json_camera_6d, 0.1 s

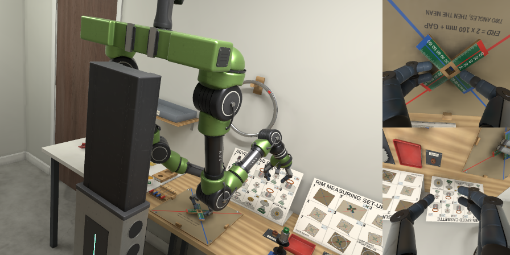R 386 232 1399, -3 77 63, -94 -24 25, 45, tips 0 -32 145, 12 30 147, -12 30 147. L 49 434 1584, -15 94 32, -80 -30 51, 48, tips 0 33 132, 12 -32 133, -12 -33 133. Base. Camera 914, 16 -94 -31
{"right": {"position": [0.386, 0.232, 1.399], "rotation": [-0.345, 0.587, -0.732, -0.938, -0.240, 0.250], "gripper": 0.045, "thumb": [0.000, -0.032, 0.145], "index": [0.012, 0.030, 0.147], "middle": [-0.012, 0.030, 0.147]}, "left": {"position": [0.049, 0.434, 1.584], "rotation": [-0.575, 0.182, -0.798, -0.805, -0.303, 0.511], "gripper": 0.048, "thumb": [0.000, 0.033, 0.132], "index": [0.012, -0.032, 0.133], "middle": [-0.012, -0.033, 0.133]}, "base": [0.000, 0.000, 0.000]}

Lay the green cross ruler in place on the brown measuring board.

{"right": {"position": [0.386, 0.232, 1.399], "rotation": [-0.344, 0.587, -0.733, -0.938, -0.239, 0.250], "gripper": 0.045, "thumb": [0.000, -0.031, 0.145], "index": [0.012, 0.031, 0.146], "middle": [-0.012, 0.031, 0.146]}, "left": {"position": [0.049, 0.438, 1.584], "rotation": [-0.575, 0.183, -0.798, -0.805, -0.303, 0.510], "gripper": 0.033, "thumb": [0.000, 0.019, 0.127], "index": [0.012, -0.021, 0.129], "middle": [-0.012, -0.021, 0.129]}, "base": [0.000, 0.000, 0.000]}
